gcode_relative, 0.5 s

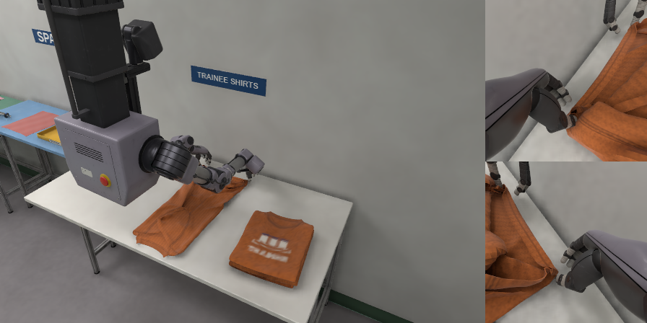R 706 -144 827, 15 11 -98, 82 54 19, 24, tips 15 27 124, 22 67 125, 5 67 126, -13 67 122, -32 67 110. L 697 139 827, 17 -9 -98, -87 46 -19, 28, tips 15 -22 125, 22 -65 125, 5 -66 125, -12 -66 122, -32 -66 109. Base. Camera -653 -863 1900, 74 41 -53, 50 -87 2

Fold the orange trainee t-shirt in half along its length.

T1 G91 G1 X-0.9 Y-7.9 Z38.9 A0.0 B0.0 C-1.4 S32.4
T1 M100 (thumb) 0.0 -1.4 0.0
T1 M100 (index) -0.3 0.7 0.0
T1 M100 (middle) 0.0 0.6 0.0
T1 M100 (ring) 0.3 0.7 0.0
T1 M100 (little) 0.5 1.2 0.0
T2 G91 G1 X-2.2 Y8.2 Z39.5 A0.1 B0.3 C1.5 S36.8
T2 M100 (thumb) 0.1 -3.8 -0.2
T2 M100 (index) -0.1 -4.1 0.0
T2 M100 (middle) 0.0 -4.0 0.0
T2 M100 (ring) 0.2 -4.1 0.0
T2 M100 (little) -0.9 -6.1 0.0
